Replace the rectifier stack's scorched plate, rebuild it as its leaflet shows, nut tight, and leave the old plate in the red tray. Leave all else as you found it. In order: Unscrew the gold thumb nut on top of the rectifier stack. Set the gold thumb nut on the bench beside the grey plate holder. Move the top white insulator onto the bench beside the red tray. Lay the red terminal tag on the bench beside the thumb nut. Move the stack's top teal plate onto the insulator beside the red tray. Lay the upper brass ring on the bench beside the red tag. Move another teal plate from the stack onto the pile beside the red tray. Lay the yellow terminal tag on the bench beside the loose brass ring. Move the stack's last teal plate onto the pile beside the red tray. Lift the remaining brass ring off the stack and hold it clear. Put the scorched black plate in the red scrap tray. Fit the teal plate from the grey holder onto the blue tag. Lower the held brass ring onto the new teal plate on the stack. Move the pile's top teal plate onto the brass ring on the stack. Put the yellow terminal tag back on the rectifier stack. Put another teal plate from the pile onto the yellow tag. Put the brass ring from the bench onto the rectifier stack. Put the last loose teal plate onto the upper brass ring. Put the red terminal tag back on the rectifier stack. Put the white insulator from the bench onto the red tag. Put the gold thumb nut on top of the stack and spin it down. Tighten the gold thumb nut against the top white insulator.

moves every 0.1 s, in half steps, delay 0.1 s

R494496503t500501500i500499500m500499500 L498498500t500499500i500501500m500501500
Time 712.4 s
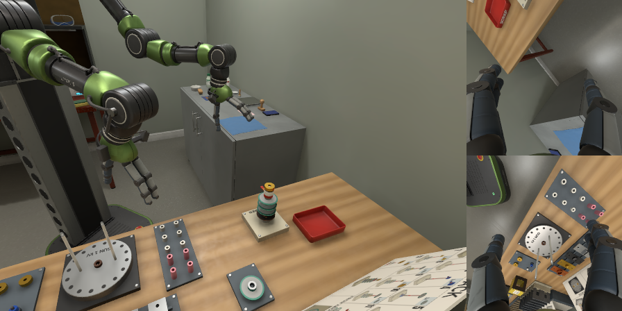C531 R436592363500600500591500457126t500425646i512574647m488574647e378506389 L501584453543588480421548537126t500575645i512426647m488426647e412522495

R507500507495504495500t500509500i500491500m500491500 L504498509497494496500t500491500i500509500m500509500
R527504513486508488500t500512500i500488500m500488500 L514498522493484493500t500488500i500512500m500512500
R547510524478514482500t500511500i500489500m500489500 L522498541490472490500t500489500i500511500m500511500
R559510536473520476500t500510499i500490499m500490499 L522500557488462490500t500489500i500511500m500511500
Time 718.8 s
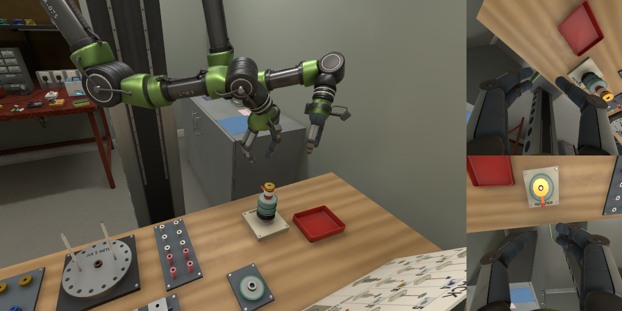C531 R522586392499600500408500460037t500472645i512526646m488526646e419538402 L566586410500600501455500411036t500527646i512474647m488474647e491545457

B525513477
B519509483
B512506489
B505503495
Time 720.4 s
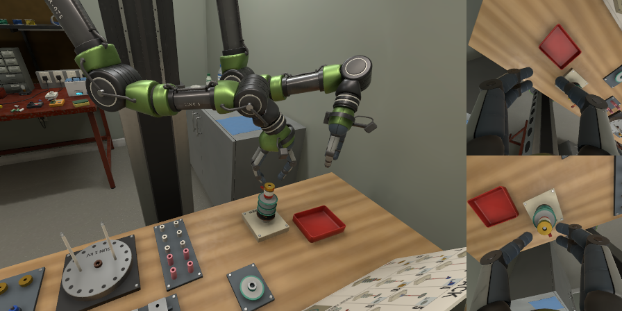C531 R528594379500600501400500490037t500472645i512526646m488526646e426539395 L573586393500600500449500414036t500527646i512474647m488474647e504545443

R500544502
R498526502
R496514501498502500500
hold
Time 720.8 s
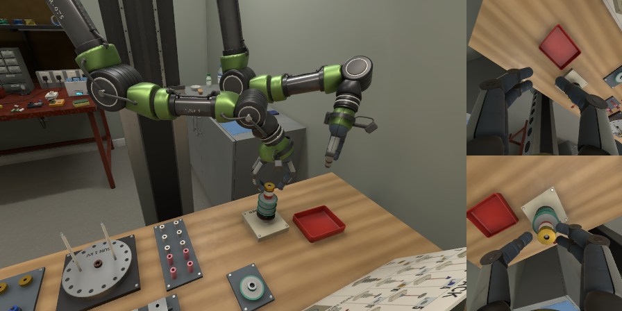C531 R529601379500600501400500500037t500472645i512526646m488526646e426539396 L573586393500600500449500414036t500527646i512474647m488474647e504545443

hold
R498498500
hold
Rt500505500i500495500m500495500
hold
Rt500505500
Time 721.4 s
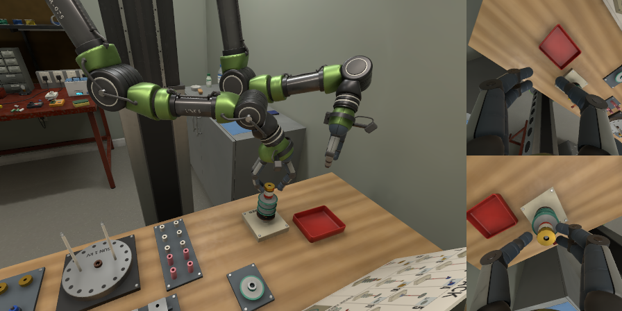C531 R529601379500600500400500500036t500473645i512526647m488526647e426539396 L573586393500600500449500414036t500527646i512474647m488474647e504545443

Rt500505500i500495500m500495500
Rt500505500i500495500m500500499
Rt500505500i500495500m500501500
Rt500505500i500495500m500501500
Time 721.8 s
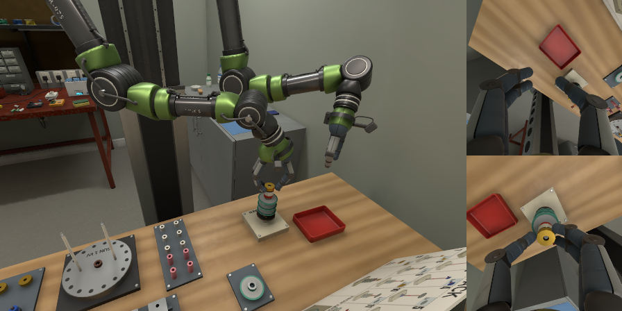C531 R529601379500600500400500500024t500480645i512520647m488522647e426539396 L573586393500600500449500414036t500527646i512474647m488474647e504545443

Rt500506498i500496499m500495499
Rt500518492i500486494m500484495
Rt500528484i500476489m500475490
R496498501500480500500t500529483i500476488m500476490
R496496503500446500500t500522488i500481492m500481493
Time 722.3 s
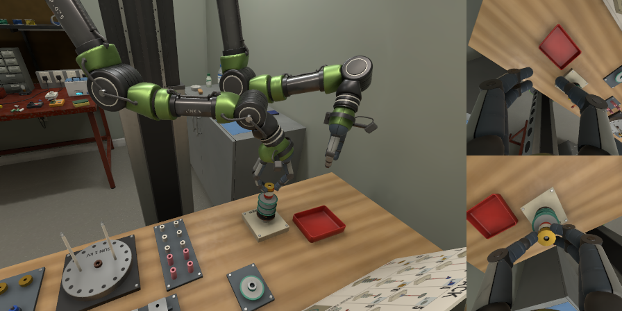C531 R529601379500600500400500500018t500484645i512517646m488521646e426539396 L573586393500600500449500414036t500527646i512474647m488474647e504545443

R494496503500414500500t500523488i500480492m500480493
R494496503502394498500t500526486i500478491m500478492
R494494503502386498500t500530483i500476489m500476490
R494494503502382498500
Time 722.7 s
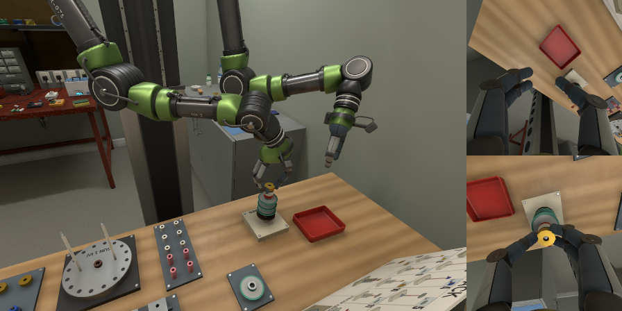C531 R529601379499600499407499463018t500483644i512516646m488519646e429538394 L573586393500600500449500414036t500527646i512474647m488474647e504545443

R494494503502382498500
R494494503502382500500
R494494503502402500500
R494494501502436500500
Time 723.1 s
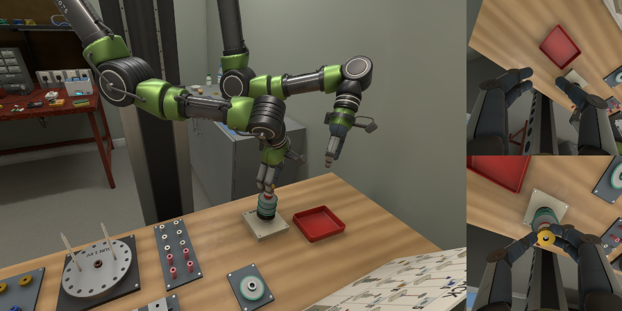C531 R529601380500600499448499415017t500483644i512516646m488519646e437533389 L573586393500600500449500414036t500527646i512474647m488474647e504545443

hold
R494494501502488500500
hold
hold
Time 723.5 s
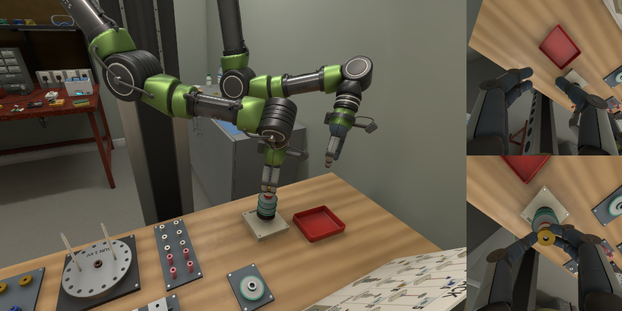C531 R529601380500600500473500404017t500483644i512516646m488519646e442530388 L573586393500600500449500414036t500527646i512474647m488474647e504545443

Rt500523488i500482492m500482493
R496492499t500508497i500494498m500494498
Rt500499500i500501500m500501500
R496490501500506500500t500498500i500502500m500502500
R496492501500536500500t500498500i500503500m500503500
R496494501500570500500t500497500i500504500m500504500
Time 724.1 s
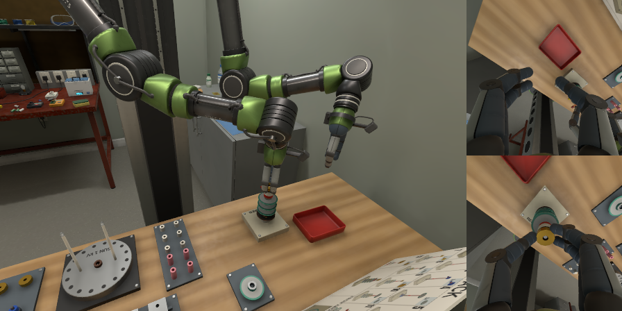C531 R529601380500600500473500404022t500480645i512518646m488521646e442529388 L573586393500600500449500414036t500527646i512474647m488474647e504545443

R496498501500598500500t500494500i500508500m500506500
R498500500500610500500t500493500i500509500m500504500
R498500500500614498500i500506500
R500500500500616498500i500502500
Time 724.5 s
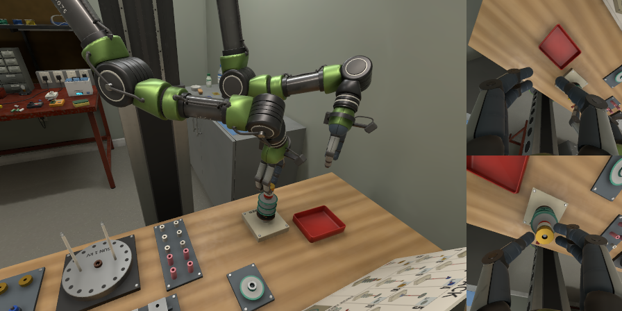C531 R528600380499600500433499426033t500475645i512525646m488526646e434535390 L573586393500600500449500414036t500527646i512474647m488474647e504545443

R498498502500616498500t500500501m500500501
R500498502499610496500
R501498504499580496500
hold
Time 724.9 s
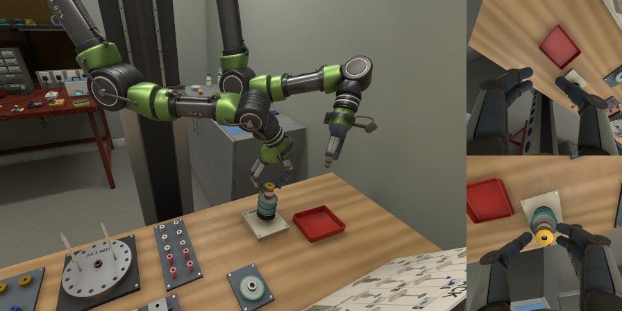C531 R528601379499600500402499481037t500472645i512527646m488527647e427538395 L573586393500600500449500414036t500527646i512474647m488474647e504545443

hold
hold
hold
hold
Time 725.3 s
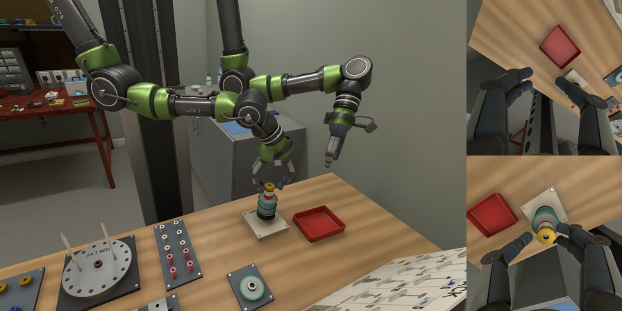C531 R529601380500600500400500500037t500473646i512527646m488526647e426539396 L573586393500600500449500414036t500527646i512474647m488474647e504545443

Rt500506500i500496501m500494500
hold
Rt500506500i500496501m500494500
Rt500506500i500494500m500494500
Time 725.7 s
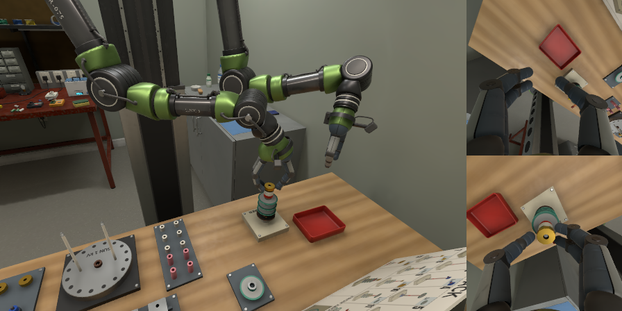C531 R529601380500600500400500500028t500477646i512524647m488522647e426539396 L573586393500600500449500414036t500527646i512474647m488474647e504545443

Rt500506500i500494500m500499500
Rt500506499i500494499
Rt500500499i500497499
Rt500513494i500490496m500487495
Rt500524488i500481492m500477491
